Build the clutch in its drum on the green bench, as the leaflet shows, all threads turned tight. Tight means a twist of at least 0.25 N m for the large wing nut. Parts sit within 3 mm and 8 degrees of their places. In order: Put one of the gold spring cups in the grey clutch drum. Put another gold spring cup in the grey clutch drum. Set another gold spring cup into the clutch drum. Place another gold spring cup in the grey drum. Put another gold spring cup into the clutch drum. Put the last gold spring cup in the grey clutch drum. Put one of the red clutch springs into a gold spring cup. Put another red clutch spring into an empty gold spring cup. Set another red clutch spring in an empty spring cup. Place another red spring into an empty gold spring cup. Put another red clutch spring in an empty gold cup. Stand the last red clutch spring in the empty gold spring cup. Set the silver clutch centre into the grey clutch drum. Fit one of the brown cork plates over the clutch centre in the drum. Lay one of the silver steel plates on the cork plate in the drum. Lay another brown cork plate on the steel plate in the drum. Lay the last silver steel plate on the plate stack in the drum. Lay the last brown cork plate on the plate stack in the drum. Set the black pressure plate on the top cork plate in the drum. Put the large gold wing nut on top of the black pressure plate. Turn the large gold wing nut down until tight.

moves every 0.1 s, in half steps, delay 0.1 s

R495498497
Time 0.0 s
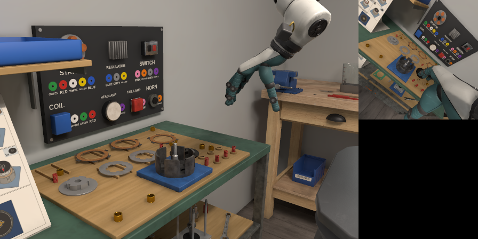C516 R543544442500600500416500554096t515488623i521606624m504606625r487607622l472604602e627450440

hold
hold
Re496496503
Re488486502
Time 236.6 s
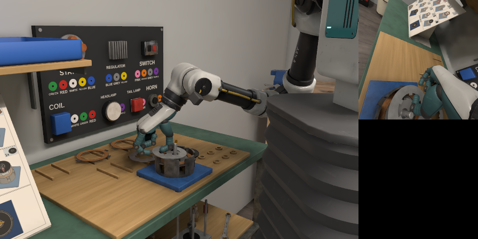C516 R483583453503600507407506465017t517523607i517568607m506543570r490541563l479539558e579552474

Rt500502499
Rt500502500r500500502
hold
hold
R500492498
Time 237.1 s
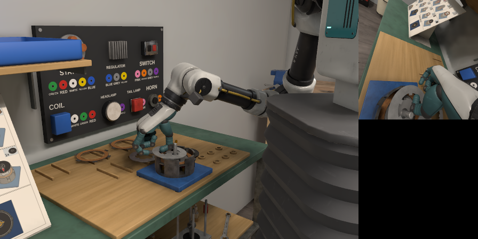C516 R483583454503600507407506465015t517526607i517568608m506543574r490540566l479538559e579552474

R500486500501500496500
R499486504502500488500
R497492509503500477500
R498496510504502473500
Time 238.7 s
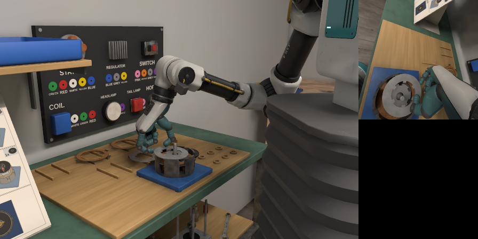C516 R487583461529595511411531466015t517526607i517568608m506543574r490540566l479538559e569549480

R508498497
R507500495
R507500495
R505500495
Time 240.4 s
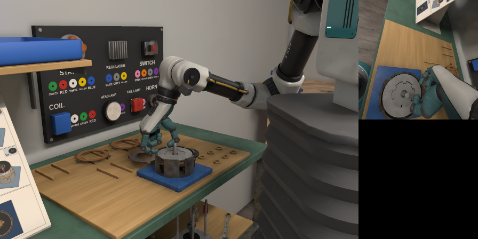C516 R489583461529595511411531466015t517526607i517568607m506543574r490540566l479538559e572548481

R502498500
hold
R502498498
hold
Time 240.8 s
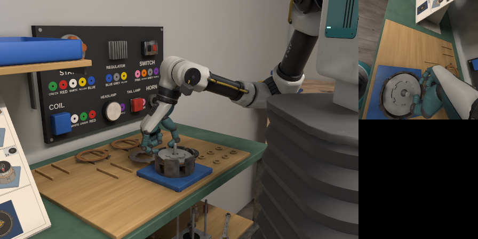C516 R490583461529595511411531466015t517526607i517569608m506543574r490540566l479538559e572548481

Ri500499500
hold
hold
R496498499
R493498497
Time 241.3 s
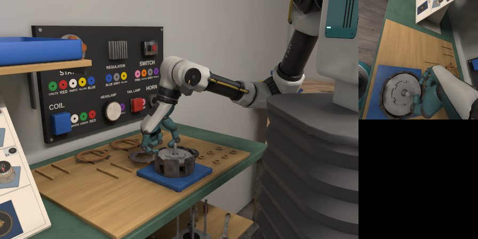C516 R490583461529595511411531466014t517526607i517568608m506543574r490540566l479538559e572548481

R491498497i499499500
R490498498
hold
R497498496i500501500
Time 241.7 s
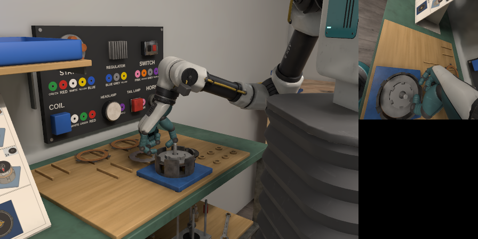C516 R488583461529595511411531466014t517526607i517567608m506543574r490540566l479538559e570549480

hold
hold
R498486498t500497500i500503500
R496478499
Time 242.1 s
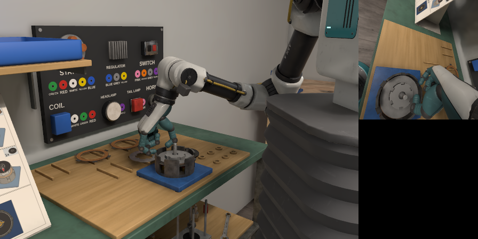C516 R488582461529595511411531466015t517525606i517569608m506543574r490540566l479538559e570549480

R492480501500504500500
R486490504500510502500
R476498514501518504500
R466502519501526506500
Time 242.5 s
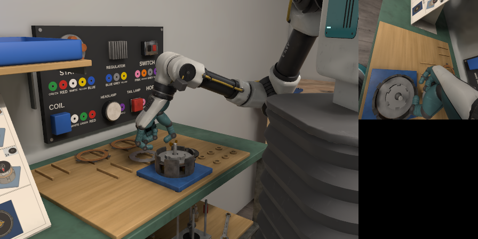C516 R485580462529595509409530473018t517523607i517571608m506543574r490540566l479538559e568548481

R459506524501532508500
R457508525501536508500
R457508527501536510500
R457506527501536510500
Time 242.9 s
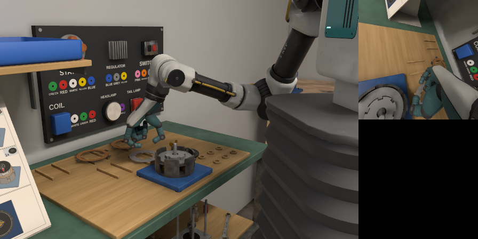C516 R475582468525597503403525497018t517523607i517571608m506543574r490540566l479538559e564549477

R457506525501534510500
R455506527501536508500
R455508527501536508500
R457506527503536510500
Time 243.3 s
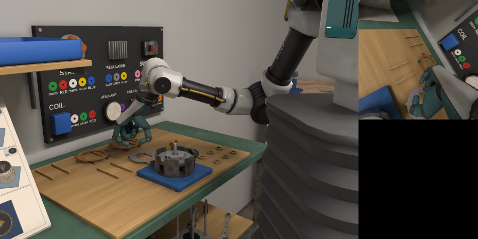C516 R466584474519598497405519523018t517523607i517571608m506543574r490540566l479538559e558551472

R457506525503536510500
R457506525503536508500
R457508525505534507500
R457506527507534507500
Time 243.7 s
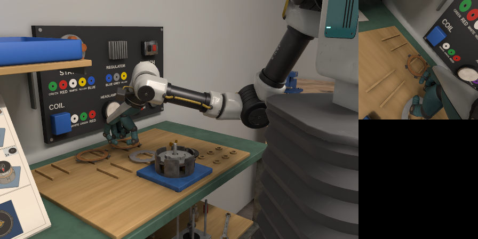C516 R456587480512599495413513548018t517523607i517571608m506543574r490540566l479538559e550552466

R459506524507536507500
R459506524507536507500
R459508524507536507500
R457506525507534507500
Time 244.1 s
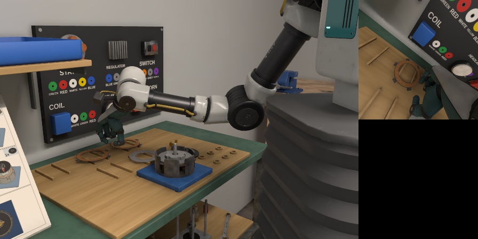C516 R446589485506600497429506570018t517523607i517571608m506543574r490540566l479538559e540551459

R457506525507534505500
R457506525507536507500
R459506524507536507500
R461506524507534507500
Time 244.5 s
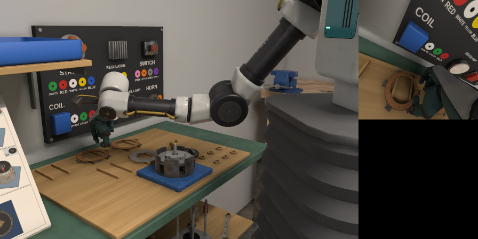C516 R436591491502600500449500586018t517523607i517571608m506543574r490540566l479538559e528545453

R468502519507528505500
R477500511505520503500
R489498506502510502500
hold
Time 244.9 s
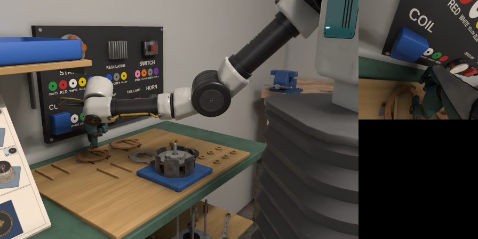C516 R430592494499600503463497593018t517523607i517571608m506543574r490540566l479538559e519539450

hold
hold
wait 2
R504496499
hold
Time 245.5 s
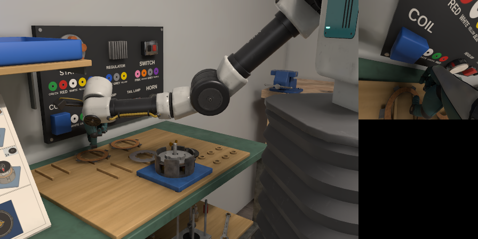C516 R430592494499600504463497593018t517523607i517571608m506543574r490540566l479538559e519539450

hold
hold
R500508500
R498520500500502502500
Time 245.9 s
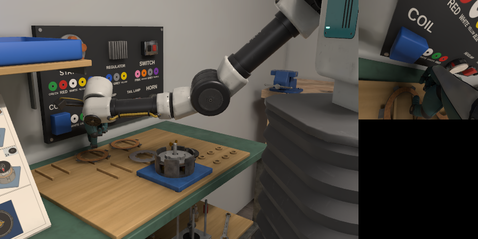C516 R431593495499600504463496593018t517523607i517571608m506543574r490540566l479538559e519539450

R498524498
R500520498
R502510500
hold
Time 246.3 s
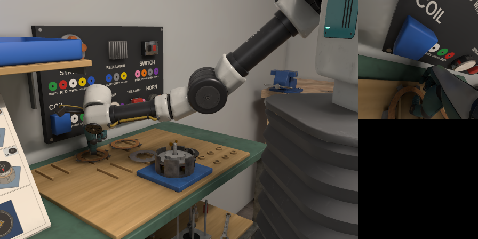C516 R430598495499600503464496593018t517523607i517571608m506543574r490540566l479538559e517538449

hold
Rt500505500i500495500
R504496497
Ri500495500
Ri501495500
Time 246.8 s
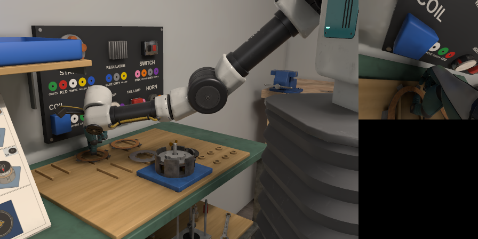C516 R430598495499600504464496593012t517527607i517567608m506543574r490540566l479538559e517538449

Rt500501500i500495500
Rt501502500i501495500
Rt501503500i501495500
Rt500499499i500499499
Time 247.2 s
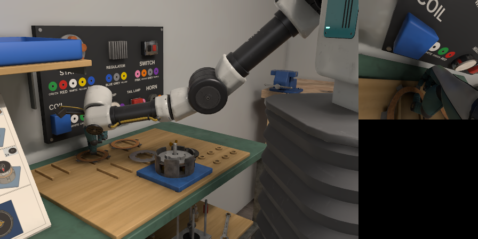C516 R430598495499600504464496593008t518529607i518562608m506543574r490540566l479538559e517538449

Rt500502498i501497498r500500499l500501500
Rt500506497i501494496m500500497r500500497l500501498
Rt500508497l501500497
Rt500504499i500495498m500500497r500500497l501500497
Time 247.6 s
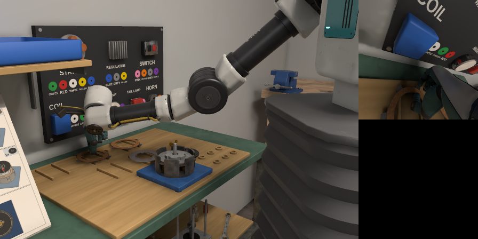C516 R430598495499600504464496593007t518530606i518561607m506543572r490540564l479539558e517538449

Rt500501499i500497499m500500497r500500497l500500498
Rm500500497l500501498
Rm500501498r499501498
Rl501499501
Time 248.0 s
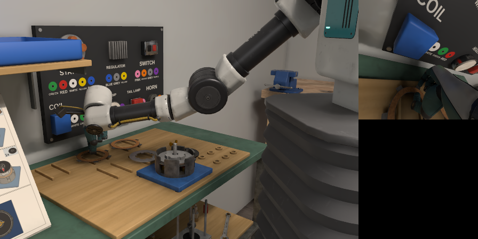C516 R430598495499600504464496593007t517530606i518561608m506544568r490541560l479539556e517538449

hold
hold
Rl501499501
Rl501499501
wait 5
R502484498
R502472498
R502462500
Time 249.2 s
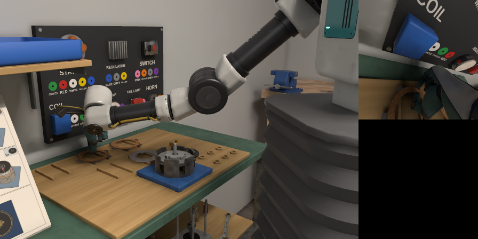C516 R430596495499600503464496593007t518530606i518561608m506544568r490541560l480538556e518538450

R502462500
R502472500
hold
hold
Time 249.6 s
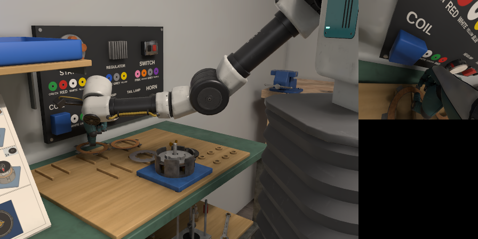C516 R430591495499600504464496593007t518530606i518561608m506544568r490541560l480538556e519538451

hold
R516490487498492498500
R535486477495482495500
R554482468493474493500
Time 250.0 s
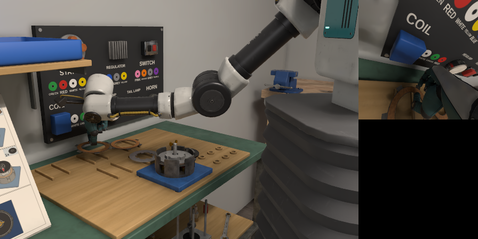C516 R433590493500600502458498591007t518530606i518561608m506544568r490541560l480538556e523542452

R561478461491468493500
R564476456491466491500
R566476456490466489500
R564478456490466489500
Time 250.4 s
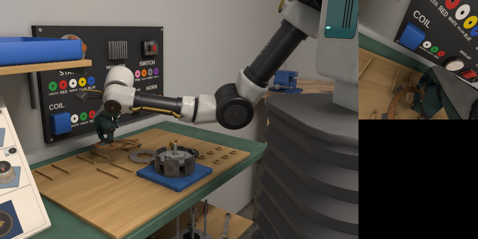C516 R447586484506600497438507578007t518530606i518561608m506544568r490541560l480538556e538551456

R564478456490466489500
R565478458492466489500
R564478456492466489500
R564478456494466489500
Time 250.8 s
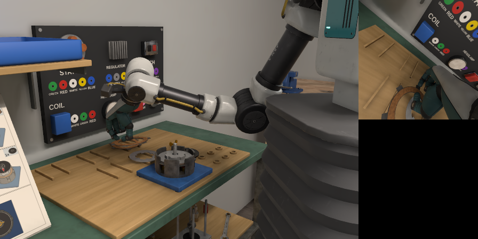C516 R461582475515599494421516560007t518530606i518561608m506544568r490541560l480538556e550554461

R564478456494466487500
R564478454494466487500
R562478454494466487500
R562478456496466486500
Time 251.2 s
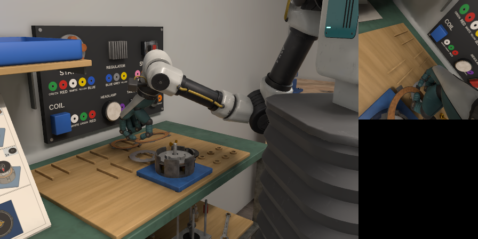C516 R475577466525597495411525537007t518530606i518561608m506544568r490541560l480538556e559555465

R559480459496468486500
R545486465497476490500
R531496475497484492500
R518512485499490494500
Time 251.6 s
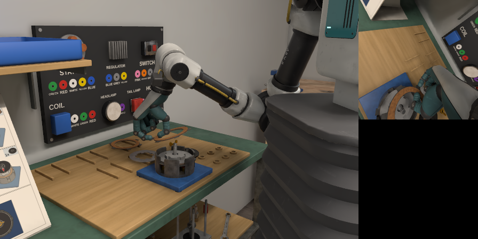C516 R486575459532595499407531520007t518530606i518561608m506544568r490541560l480538556e564556464

R507526493
R501530496
R499524496
R500512498500500500500
